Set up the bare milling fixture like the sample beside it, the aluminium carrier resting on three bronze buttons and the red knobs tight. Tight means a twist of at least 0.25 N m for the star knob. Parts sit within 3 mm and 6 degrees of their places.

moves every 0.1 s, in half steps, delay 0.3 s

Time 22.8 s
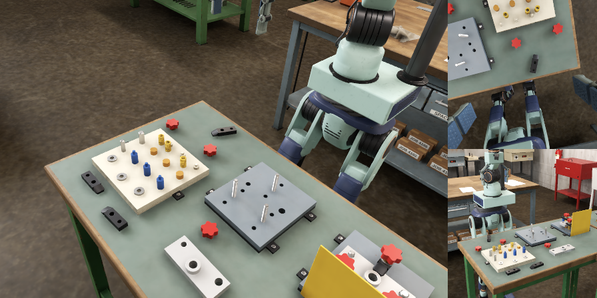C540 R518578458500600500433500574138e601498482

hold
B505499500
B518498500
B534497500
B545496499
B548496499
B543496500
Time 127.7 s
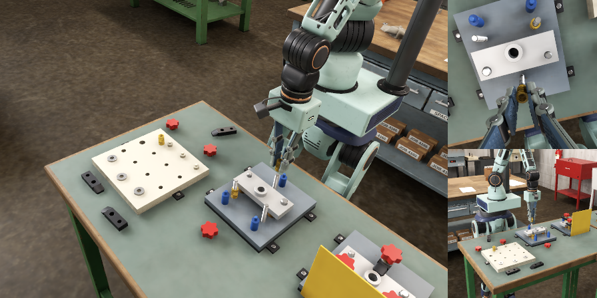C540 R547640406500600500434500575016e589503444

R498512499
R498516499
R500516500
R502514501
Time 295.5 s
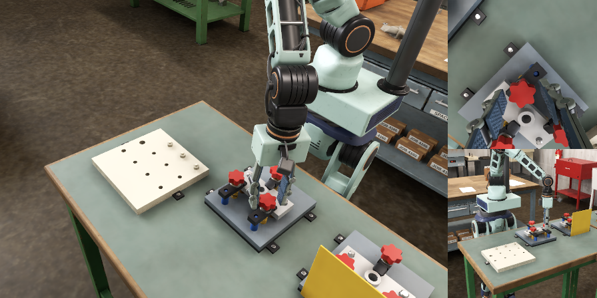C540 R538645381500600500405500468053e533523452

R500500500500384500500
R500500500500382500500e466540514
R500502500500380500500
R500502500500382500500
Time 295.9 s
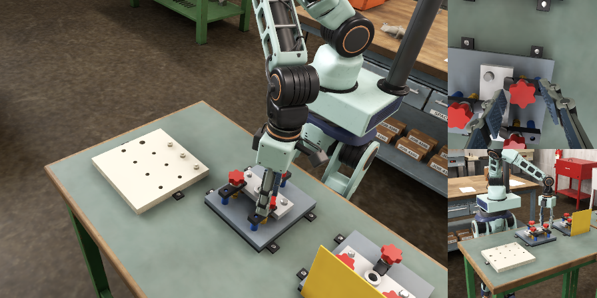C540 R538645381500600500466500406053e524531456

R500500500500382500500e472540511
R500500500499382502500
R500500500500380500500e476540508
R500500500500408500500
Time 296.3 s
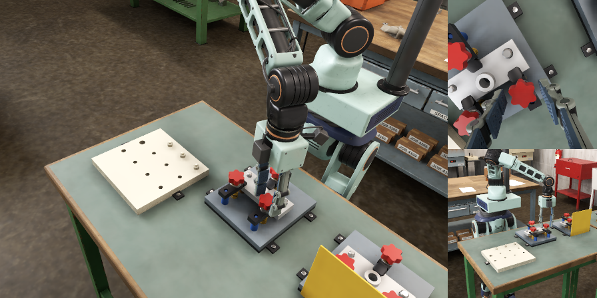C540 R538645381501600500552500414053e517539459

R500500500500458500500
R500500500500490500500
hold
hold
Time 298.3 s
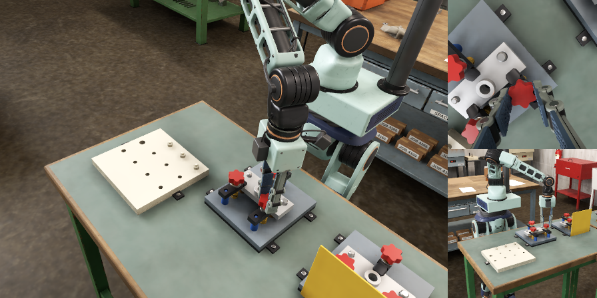C540 R538645381500600500515500401034e519537458

R500500500500618500500
R500500500498616499500
R498500499498618499500e537472485
R498500499498620499500
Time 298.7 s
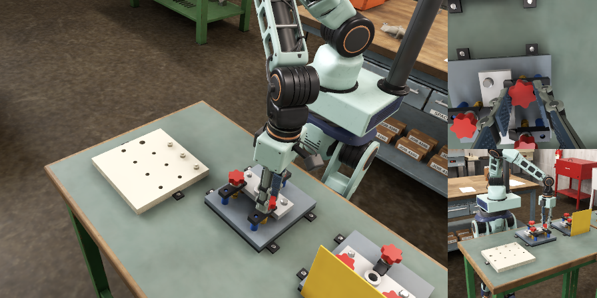C540 R538645381500600500432500427034e527528455

R500500500498620499500
R500500500498618499500e538476483
R500500500498618499500
R500500500498618499500
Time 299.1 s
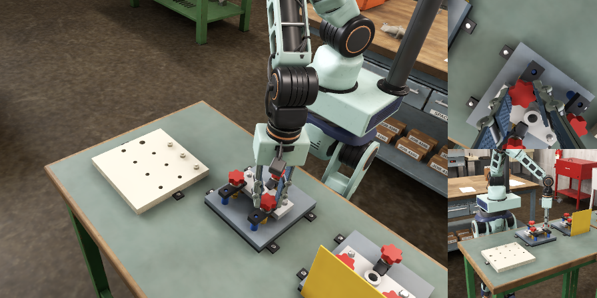C540 R538645381500600501400500507034e535522451

R500500500498620499500e535484484
R500500500498620499500
R500500500498620499500
R501500498498618499500
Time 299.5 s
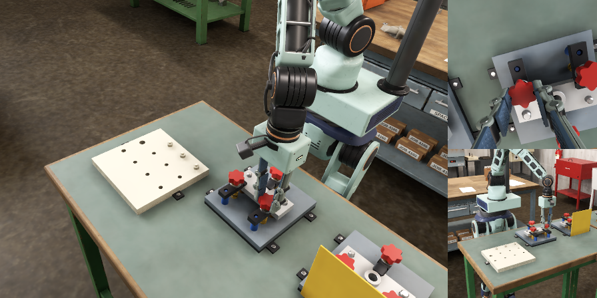C540 R538645381500600501443500582034e544517446

R501500498498618499500e530490486
R501500498500616500500
R501500498500620500500
R501500498500618500500
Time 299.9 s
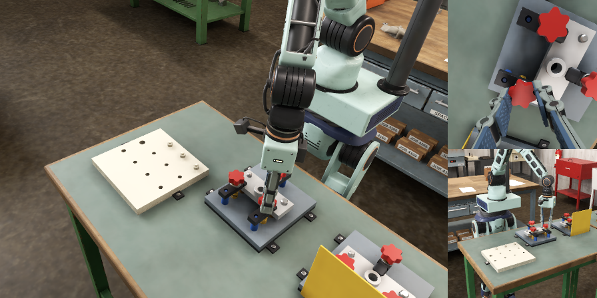C540 R538645381501600501529499596034e552514442

R501500498500618500500e529496488
R501500498500618500500
R501500498500592500500e533496483
R499500497500544500500
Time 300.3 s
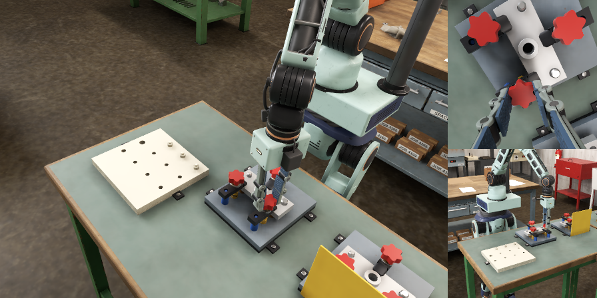C540 R538645381501600501593499536034e559512438

hold
hold
R499500497500498500519
hold
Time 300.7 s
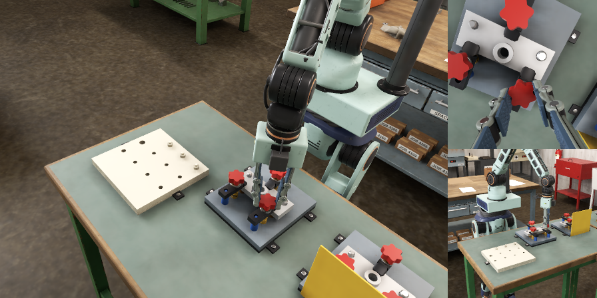C540 R538645381501600500599500484034e564512436

hold
R501500503500500500500
hold
R500500500
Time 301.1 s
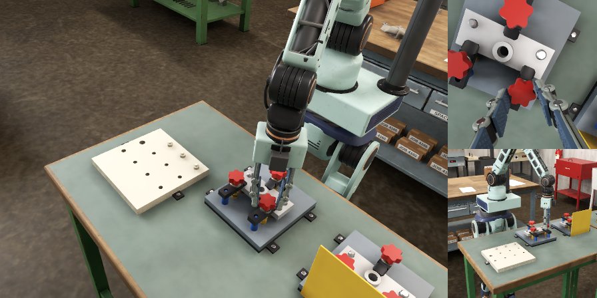C540 R537645381500600500599500484047e564512436

R500502500500490500500
R500502500500450500500
R500500500500406500500
R500500500500384500500
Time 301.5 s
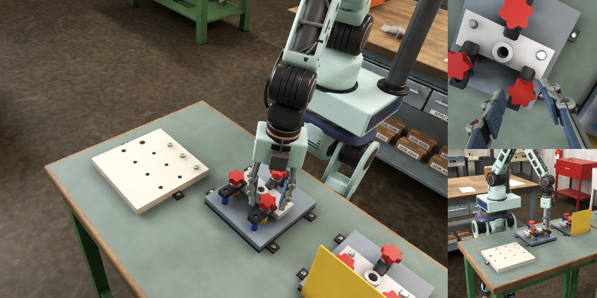C540 R538645381500600500599500487053e564511436

R500500500499382502500
R500500500499382502500
R500500500500380500500e463506520
R499500502500382500500
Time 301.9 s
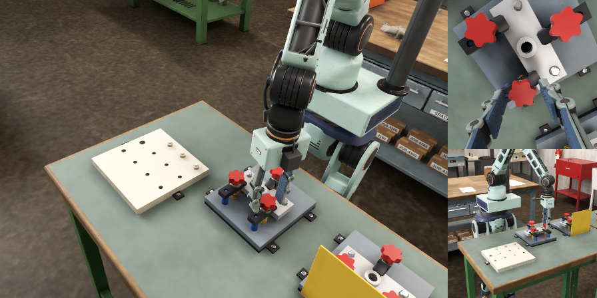C540 R538645381500600500586500552053e560512438

R499500502500384500500
R502500501502382501500
R501500498502380501500e462514519
R500500500500382500500
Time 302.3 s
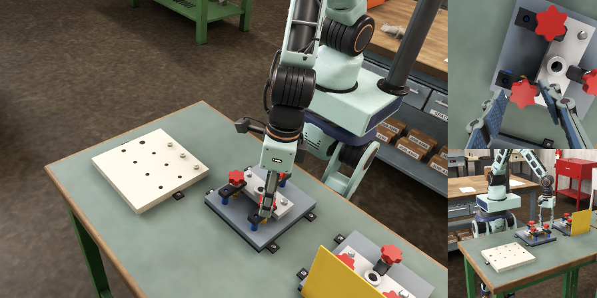C540 R538645381500600500502500600053e552513442

R497500501500382500500
R500502500500382500500
R501502498500382500500e457522519
R500500500500380500500
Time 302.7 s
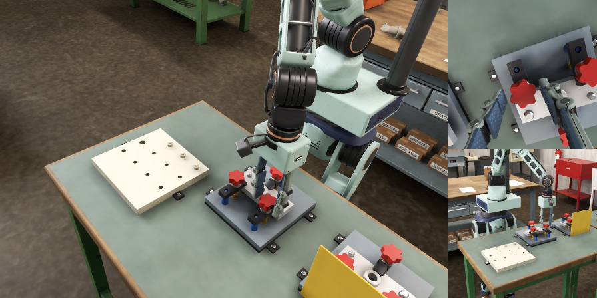C540 R538645381500600500422500563053e544516446

R499500502500384500500
R502500501502382501500
R500500500502384501500e458532517
R500500500500384500500
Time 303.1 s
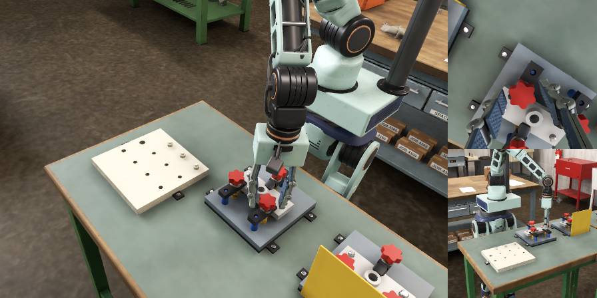C540 R538645381500600500401500490053e538520450

R500502500500382500500
R500502500500384500500
R500500500500382500500e461540516
R500500500500382500500
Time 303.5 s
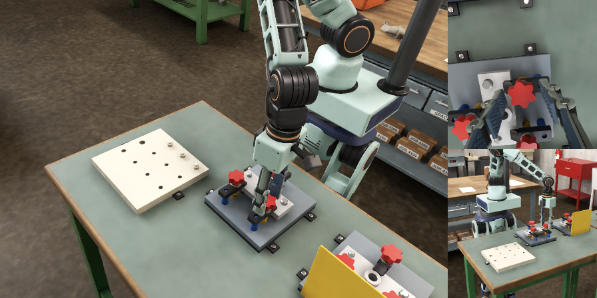C540 R538645381500600500445500416053e529526454

R500502500500382500500
R500502500500380500500e470540512
R500500500500380500500
R500500500500382500500e473540509
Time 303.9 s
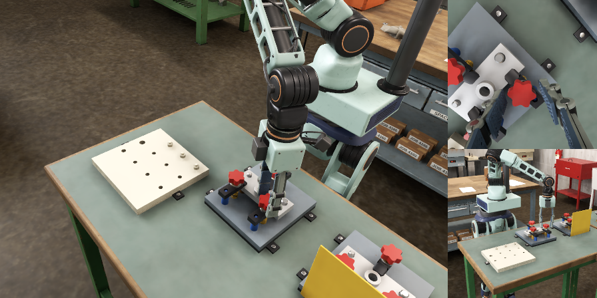C540 R538645381500600500531500405053e521534457

R500500500500390500500
R500500500500430500500
hold
hold
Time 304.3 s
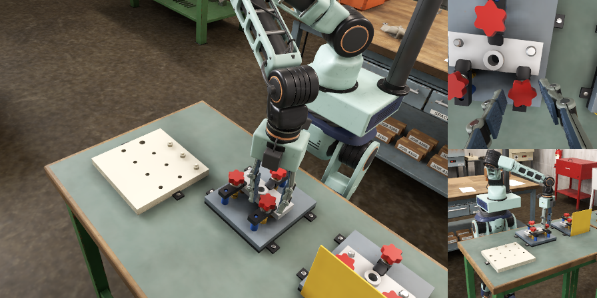C540 R538645381501600500597499475053e514544460

hold
R500502500500500500460
R500500500500500500460
R502500501500500500460
R500500500500500500460
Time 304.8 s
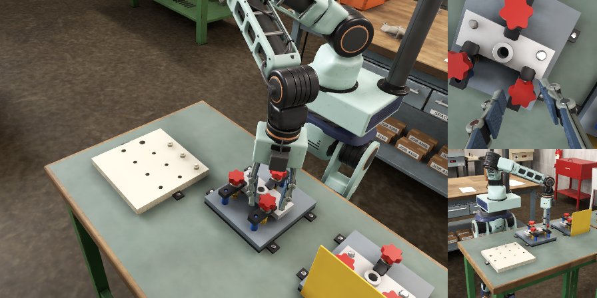C540 R538645381501600500599499484053e513545460

R500500500500500500490
R500500500500500500490
R500500500500508500490
R500500500500548500500e507488499
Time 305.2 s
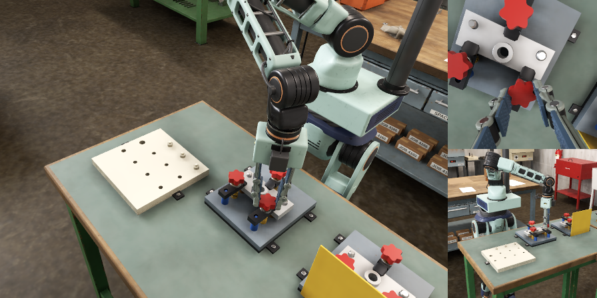C540 R538645381501600500599499484035e513545460

R500500500500592500500
R502500501500610500500e521466493
R502500501500614500500
R502500501500614500500
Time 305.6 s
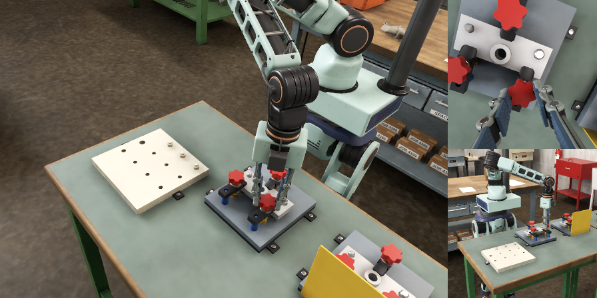C540 R538645381501600500595500470034e514544459

R502500501500614500500e528466489
R502500501500614500500
R502500501500612500500
R502500501500616500500e534466486
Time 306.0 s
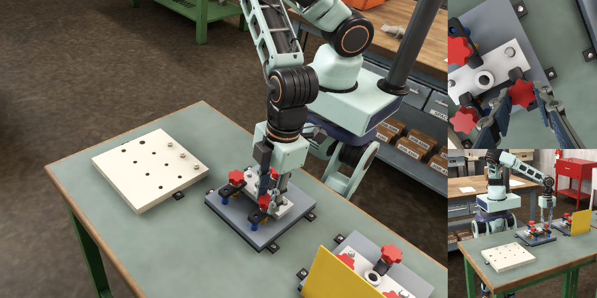C540 R538645381500600500540500408034e520536457

R502500501500614500500
R502500501500612500500
R501500498500614500500
R501500498500614500500e535474484
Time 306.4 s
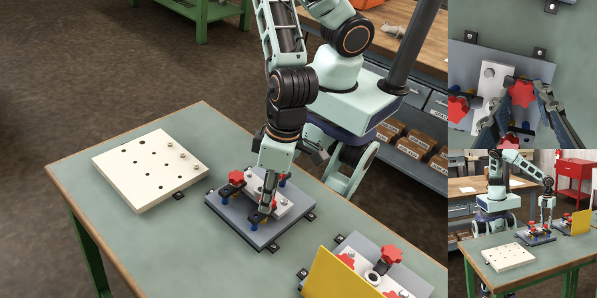C540 R538645381500600500446500416034e529526454

R501500498498616499500
R501500498498614499500
R500500500498614499500
R500500500498612499500e534482486
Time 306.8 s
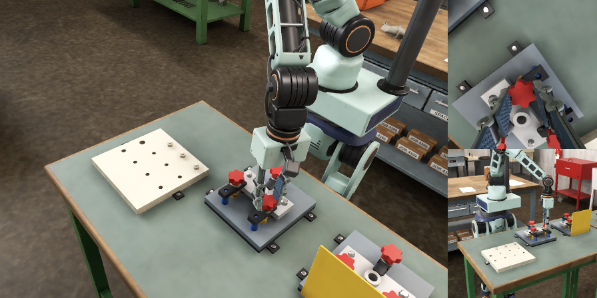C540 R538645381500600500403500476034e535522450

R500500500498614499500
R500500500498614499500
R500500500500614500500
R500500500498612499500e529490488
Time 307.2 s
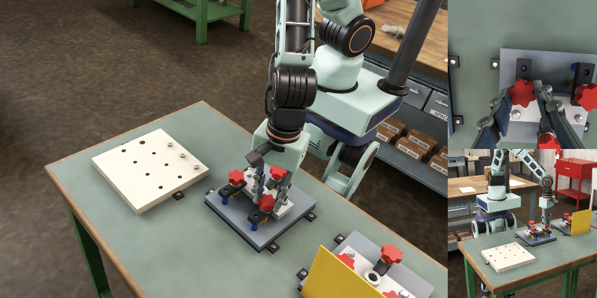C540 R538646381500600501419500558034e543517446

R500500500498614499500
R500500500498612499500
R500500500498612499500
R499500502500604500500
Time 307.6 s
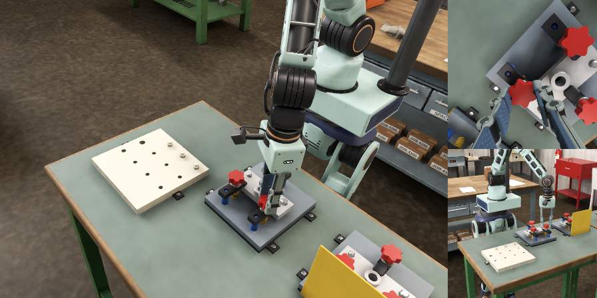C540 R538646381500600501492499600034e551514443

R499500502500594500500e520494492
R499500502500578500500
R499500502500568500500
R499500502500552500500
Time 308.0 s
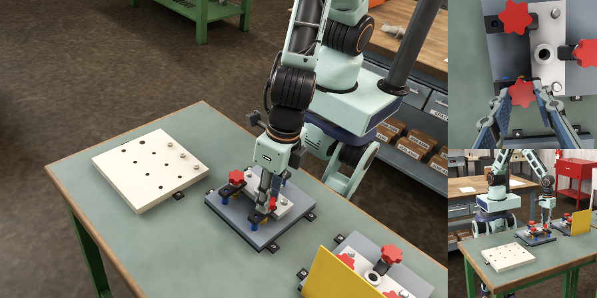C540 R538646381500600501569499573034e558512439

R499500502500538500500
R499500502500522500500
R501500503500510500500
hold
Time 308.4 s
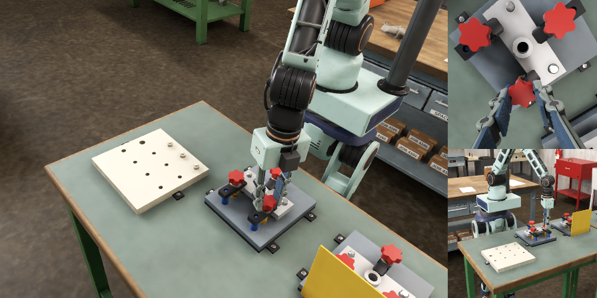C540 R538646381500600500595500531034e561512437

hold
R499500502500502500519
hold
hold
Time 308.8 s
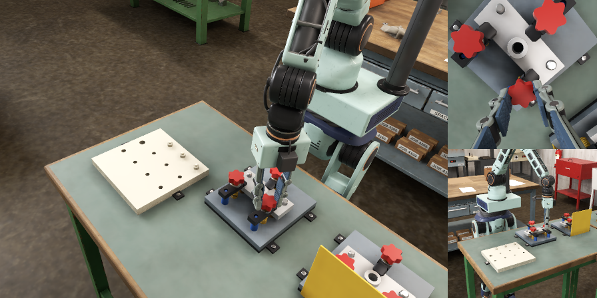C540 R538646381500600500598500522034e562512437

R501500498
hold
hold
hold
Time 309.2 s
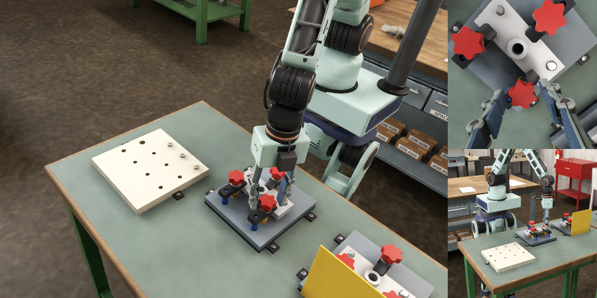C540 R538646382500600500598500521053e562512437

R500490500
R500476500
R500454500
R502432501500500500540
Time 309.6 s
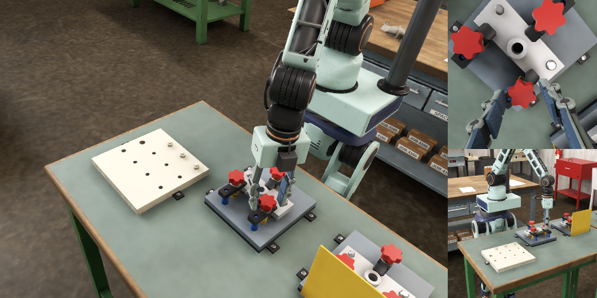C540 R538645381500600500598500521053e562511437

R500410500500500500540
R499400502500502500540
R500404500500502500540
R502416501503500499540
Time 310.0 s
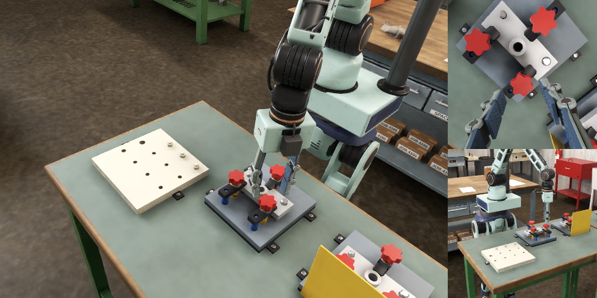C540 R538634381500600500598500521059e565508442

R500430500503500499540
R500446500500500500533
R500464500
R500480500
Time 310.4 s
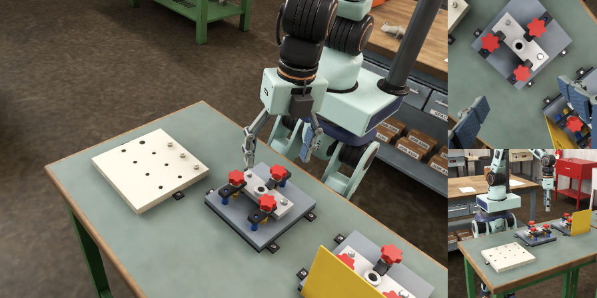C540 R538612381500600500598500521119e573502452

R498492499
R500498500
hold
hold
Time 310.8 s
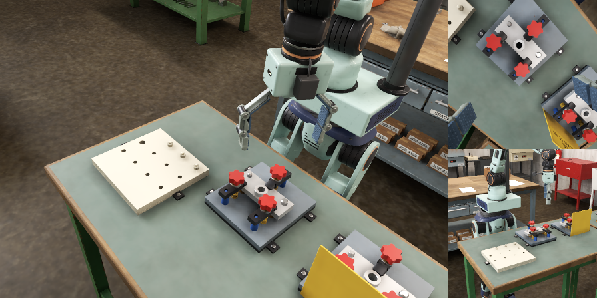C540 R538606381500600500598500521138e574501454

hold
hold
hold
hold
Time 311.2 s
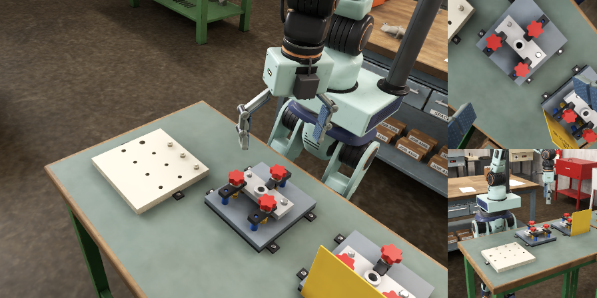C540 R538606381500600500598500521138e575501454

hold
hold
hold
